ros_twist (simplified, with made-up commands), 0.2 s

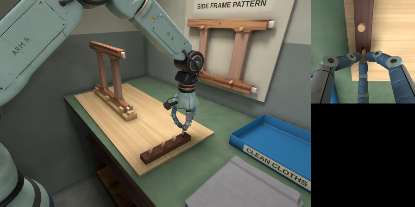R 513 -143 85, 0 -1 -100, 63 78 0, 8, tips 0 -13 145, 11 6 145, -10 6 145. Base. Camera 24 -461 467, 64 62 -45, 69 -72 -1

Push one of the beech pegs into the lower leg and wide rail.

twist: {linear: {x: -0.046, y: 0.117, z: 0.091}, angular: {x: -0.32, y: -0.01, z: 0.16}}
gripper: {position: 0.000}
thumb: {thumb_x: 0.000, thumb_y: 0.000, thumb_z: 0.000}
index: {index_x: 0.000, index_y: 0.000, index_z: 0.000}
middle: {middle_x: 0.000, middle_y: 0.000, middle_z: 0.000}
cmd_vel: {linear: {x: 0.000, y: 0.000}, angular: {z: 0.00}}
